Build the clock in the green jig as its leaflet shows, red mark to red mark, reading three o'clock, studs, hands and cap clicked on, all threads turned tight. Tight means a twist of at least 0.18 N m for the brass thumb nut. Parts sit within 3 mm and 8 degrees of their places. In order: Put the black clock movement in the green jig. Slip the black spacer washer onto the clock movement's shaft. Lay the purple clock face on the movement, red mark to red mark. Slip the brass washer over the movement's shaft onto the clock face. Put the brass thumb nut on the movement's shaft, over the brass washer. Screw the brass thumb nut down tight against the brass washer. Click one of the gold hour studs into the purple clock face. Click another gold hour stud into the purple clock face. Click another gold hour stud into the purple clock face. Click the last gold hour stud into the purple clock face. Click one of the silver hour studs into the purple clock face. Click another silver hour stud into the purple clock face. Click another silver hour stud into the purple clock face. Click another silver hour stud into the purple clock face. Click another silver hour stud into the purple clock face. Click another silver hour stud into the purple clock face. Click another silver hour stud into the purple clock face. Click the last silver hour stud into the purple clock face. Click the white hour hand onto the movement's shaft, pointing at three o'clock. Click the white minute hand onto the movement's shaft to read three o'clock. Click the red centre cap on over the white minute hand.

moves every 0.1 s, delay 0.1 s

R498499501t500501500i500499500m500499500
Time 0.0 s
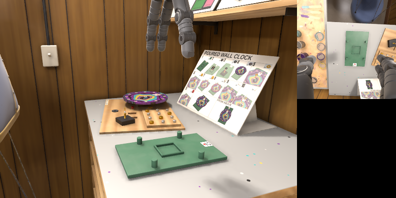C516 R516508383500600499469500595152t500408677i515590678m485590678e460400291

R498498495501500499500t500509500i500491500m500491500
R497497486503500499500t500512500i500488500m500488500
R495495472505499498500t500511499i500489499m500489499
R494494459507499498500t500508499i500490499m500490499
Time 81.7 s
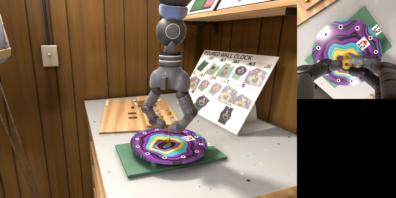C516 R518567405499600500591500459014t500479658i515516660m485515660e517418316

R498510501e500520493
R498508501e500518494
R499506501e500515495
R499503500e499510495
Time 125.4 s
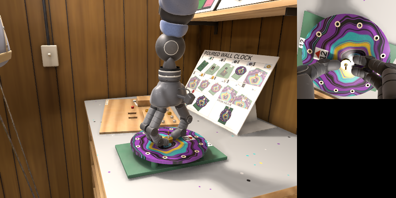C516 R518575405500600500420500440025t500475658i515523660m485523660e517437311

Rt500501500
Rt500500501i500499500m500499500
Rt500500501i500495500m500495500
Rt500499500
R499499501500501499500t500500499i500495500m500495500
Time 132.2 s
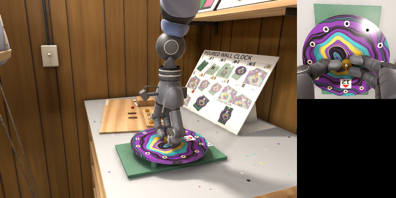C516 R518575406500600500469500595016t500476659i515515660m485515660e515447306

R499499500500503500500i500495500m500501500
R499499500500507500500t500505499i500498499m500498499
R499499500500512500500t500510496i500495496m500493496
R499499500500514500500t500514493i500492494m500490494
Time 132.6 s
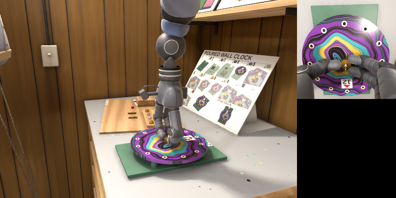C516 R518575406500600501477499597014t500477659i515513661m485515660e515447306

R499499500500514500500t500511495i500492495m500490495
R498499501500513500500
R498499501500513500500
R499499501499514500500t500511494i500490494m500489494e500502499
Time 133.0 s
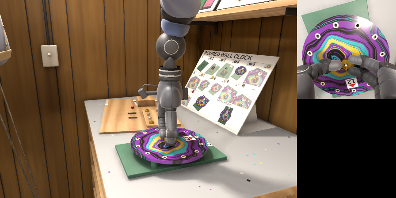C516 R518575406500600501498499600013t500478658i515513661m485515660e515449305

R499499500499514500500t500512494m500488494
R499499501500514500500t500513493i500489493m500487493
R498499500500514500500
R498499500500513500500t500514493i500488493e499500498
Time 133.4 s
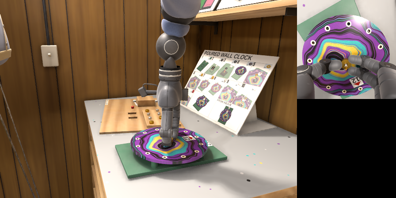C516 R518575406500600501520500598013t500478658i515513661m485515660e515450305

R499499501500513500500
R499499501500511500500
R498499500500507500500
R498499500499504500500
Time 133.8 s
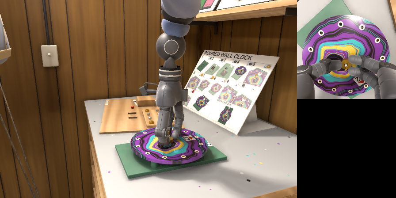C516 R518575406500600501537499593013t500478658i515513661m485515661e514450305

hold
R499499501500500500500
hold
hold
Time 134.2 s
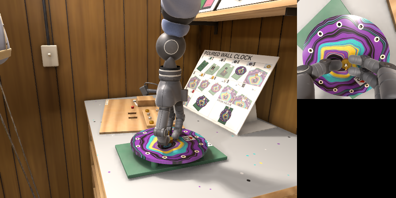C516 R518575406500600500539500592013t500478658i515513661m485515661e514450305

R498499501500505500500
R498499501500509500500
R498499500500509500500
R498499500499508500500
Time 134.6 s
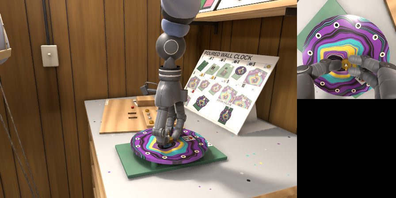C516 R518575406500600501547499589013t500479658i515513661m485515661e514450305

R498499501499506500500
R498499501500504500500
hold
R498499500500501500500
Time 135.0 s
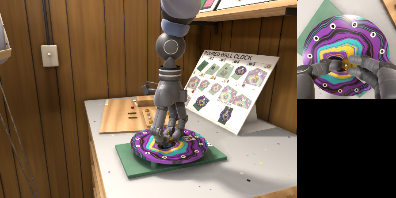C516 R518575406500600500553500585013t500479658i515513661m485515661e514451305

hold
hold
R499499500500505500500
R498499500500510500500
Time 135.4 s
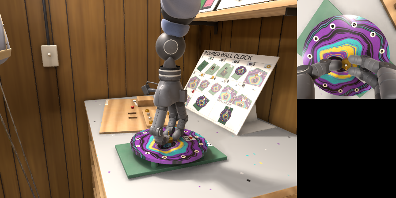C516 R518575406500600500555500584013t500479658i515513661m485515661e514451305

R498499501500511500500e500499499
R498499501500510500500
R498499501499508500500
R498499501499506500500
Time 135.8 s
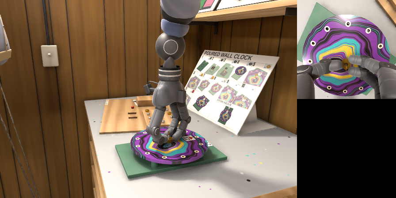C516 R518575406501600500567499574013t500479658i515513661m485515661e514451305

R498499501500504500500
hold
hold
R498499500500499500500t500507497i500493496m500493496
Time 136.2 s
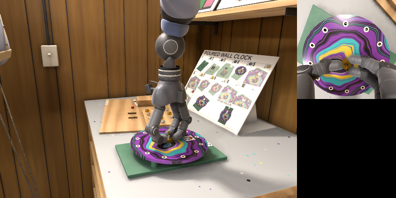C516 R518575406501600500570499571013t500479658i515513661m485515661e514451305

R498499500500497500500t500499500i500499500m500499500
R498499500500489500500t500498500i500501500m500501500
R499499500500479500500t500497500i500503500m500503500
R499499501499467500500t500496500i500504500m500505500
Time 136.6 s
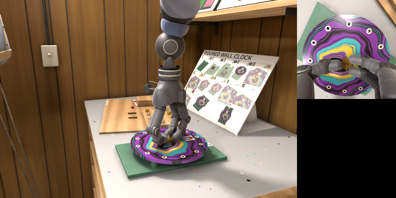C516 R518575405501600501561499579015t500477658i515514661m485516661e514451305

R499499501499458500500t500496500i500509500m500507500e502494503
R499499501500455500500t500499500i500508499
R499498501500454500500t500501500i500505499m500503499e500494498
R499498500500453500500t500502500i500501499
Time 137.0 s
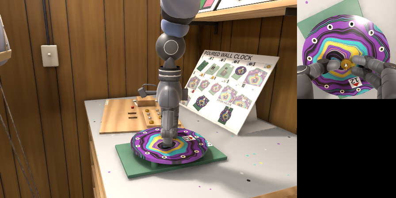C516 R518575405500600500502500600026t500474658i515523661m485522661e515449306

R499498501500454500500e501492501
R499498501500458500500
R499498501500466499500
R499499500500477499500
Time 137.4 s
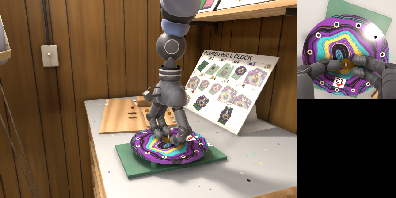C516 R518575406500600500440499580025t500475658i515523660m485523660e515446307

R499499500500490500500
hold
hold
Rt500505500i500495500m500495500
hold
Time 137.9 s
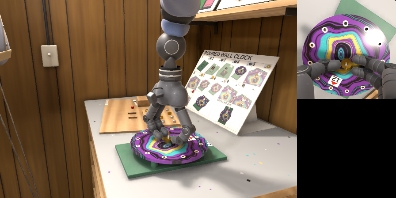C516 R518575406500600501429499570025t500476658i515523660m485523660e515445307

Rt500501500i500495500m500495500
Rt500498500i500495500m500495500
R498498501i500495500m500495500
R498498501500501500500i500495500m500495500
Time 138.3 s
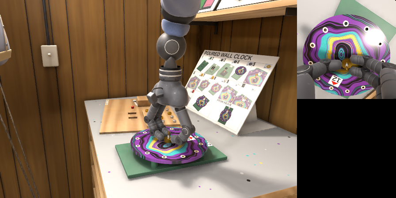C516 R518575405500600501429499571017t500478659i515517660m485517660e515445307

R499499500500502500500i500495500m500495500
R499499500500503500500t500504499i500498499m500498499
R499499500500508500500t500510495i500495496m500495496
R499499500500513500500t500515492i500491494m500491494e499502499
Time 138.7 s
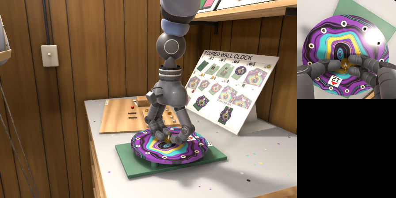C516 R518575406500600501431499572015t500476659i515513661m485514661e515446306

R499499501500516500500t500512494i500493495m500492495
R499499501500516499500t500512495i500491495m500490495
R499499501500516499500t500513494i500490495m500488494
R499499501499516500500t500514493i500489494m500487493
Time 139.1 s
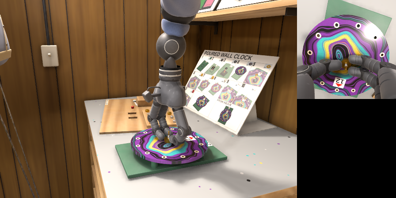C516 R518575405500600501448499586014t500478658i515514660m485515660e515446306

R499499500499516500500t500515493i500488494e500501499
R499499501500516500500m500486493
R498499501500516500500i500488493
R498499500500516500500
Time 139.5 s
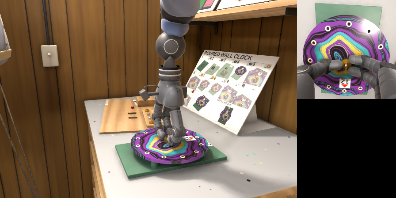C516 R518575406500600500471500596014t500478659i515514661m485515661e515447306

R498499500500513500500
R498499501500509500500
R498499501500505500500
hold
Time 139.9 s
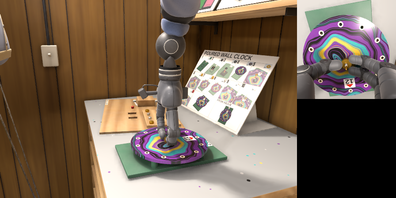C516 R518575406500600500489500599013t500479659i515514661m485515661e515448306

hold
Rt500508496i500494496m500492496
R498499501500499500500t500501500i500499500m500499500
Rt500498500i500502500m500501500
R498498501t500497500i500503500m500503500
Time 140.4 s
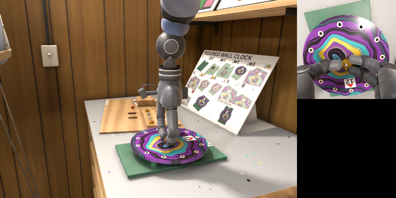C516 R518574406500600501490499599014t500478659i515514661m485515661e515448306

R499493501t500496500i500505500m500505500
R499487501t500493501i500509500m500509500e500490499
R498479502t500497500e499487498
R497474505500499500500t500500499i500505499m500504499e500488500
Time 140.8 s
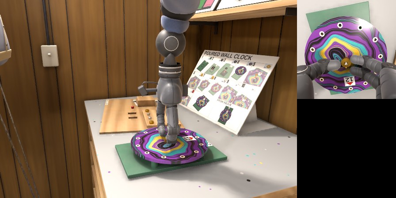C516 R518572406500600501490499599023t500474659i515519661m485520661e515446305

R495476516500497500500t500502499
R492483529500495500500t500502500
R492487542500493500500e516477542
R490492552500492500500e519477556
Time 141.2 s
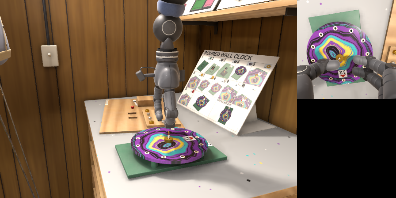C516 R516563412500600501485499599028t500474658i515524660m485524660e517441310

R490495559500491500500
R489500563501491501500
R488505563501491500500e512508560
R489505564501491500500e509506562
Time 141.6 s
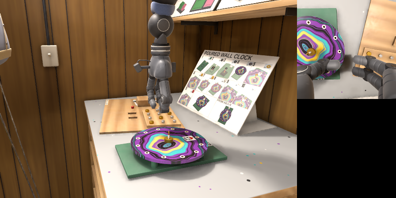C516 R512561437499600501473499596027t500474659i515524660m485524660e525436337

R489508564501492500500e506509561
R489510564501492500500
R490513561501492500500
R491516557501493499500
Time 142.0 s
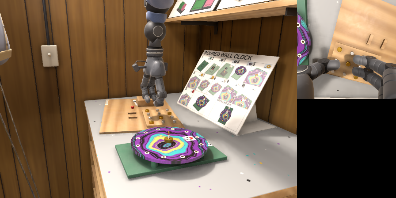C516 R508565465499600501460498592027t500474659i515524660m485524660e528439366

R492516547501494499500e496514544
R494516535502495499500e495511533
R497514522501497500500
R498511512501498500500
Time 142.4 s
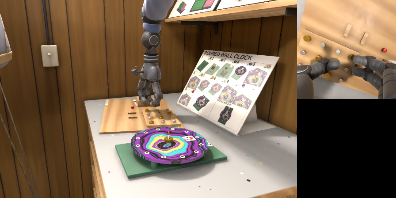C516 R505573486499600502452498587027t500474659i515524660m485524660e526446387

R498511504
R500505502501500499500
R499502500
R498500500
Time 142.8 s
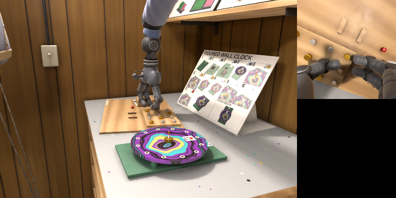C516 R505578490498600502450497587027t500474659i515524660m485524660e525449391

hold
hold
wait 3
R500499500
hold
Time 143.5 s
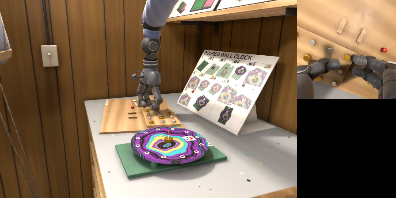C516 R505578490499600503450497587027t500474659i515524660m485524660e525449390

hold
R497502500
R495505500
R496506500
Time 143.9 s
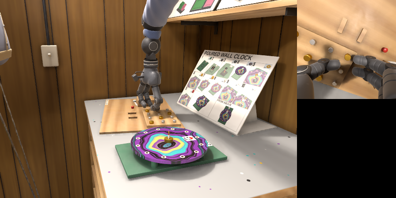C516 R505578490499600503450497587027t500474659i515524660m485524660e525449390

R498504500
hold
hold
R499499501
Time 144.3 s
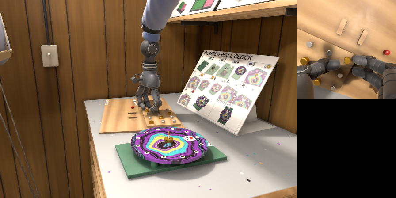C516 R504581489499600503450497587027t500474659i515524660m485524660e525451390

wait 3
Rt500505500i500495500m500495500
hold
Ri500495500m500495500
Rt500503500i500495500m500495500
Rt500503500i500495500m500495500
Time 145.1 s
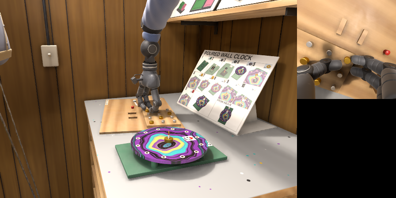C516 R504581489499600503450497587018t500479659i515520660m485520660e525451391

Rt500503500i500495500m500495500
Rt500504500i500495500m500495500
Rt500504500i500499500m500495500
Rt500504500i500501500m500495500
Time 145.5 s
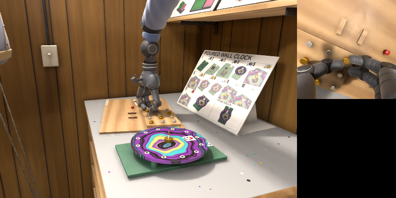C516 R504581490499600503450497587010t500482659i515515660m485514660e525451391

Rt500499500m500495500
Rt500500499i500498499m500500499
Rt500502498i500496499m500500499
Rt500504497i500495498m500499498
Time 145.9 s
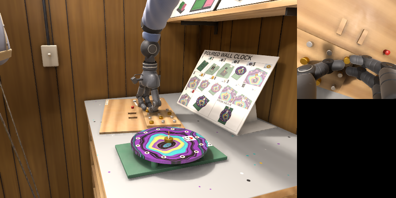C516 R504581489499600503450497587006t500484659i515516660m485509660e525451391

Rt500504498m500498499
R499496500i500495498
R499490500
R501483496
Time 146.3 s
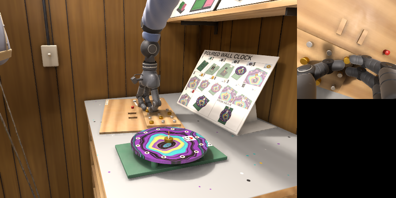C516 R504580489499600503450497587005t500484659i515516661m485508659e525451390

R505478488
R512477474e505483472
R520479459e506481457
R525482449e505485445
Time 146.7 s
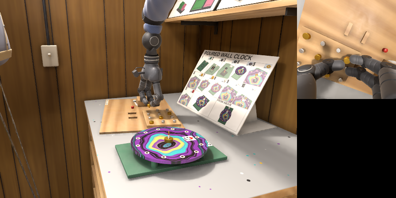C516 R507572483499600503450497587005t500484659i515516661m485508659e527444383

R527486445e502487443
R528490443
R528491443
R528494442e494493443
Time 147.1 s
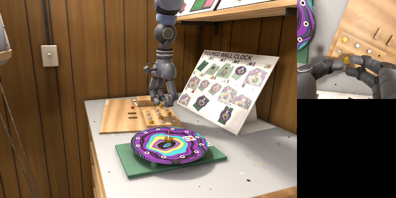C516 R519566459499600503450497587005t500484659i515516661m485508659e528438357

R528496442e492492445
R528497444
R527499446
R523502452
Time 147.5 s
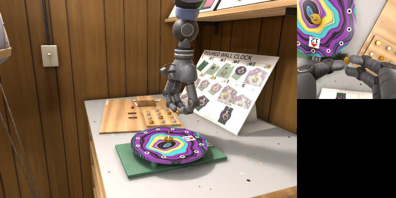C516 R532564434498600503450496587005t500484659i515516661m485508659e524435332

R519503461e490500468
R513505473e493501479
R508506484e496505488
R503505492e499503496
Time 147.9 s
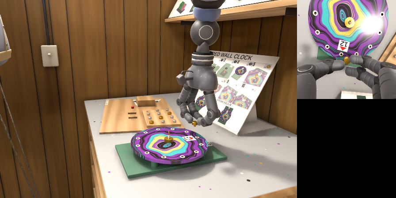C516 R541566416498600503450496587005t500484659i515516661m485508658e520435318

R500505497
R499503500
hold
R499498501500500499500
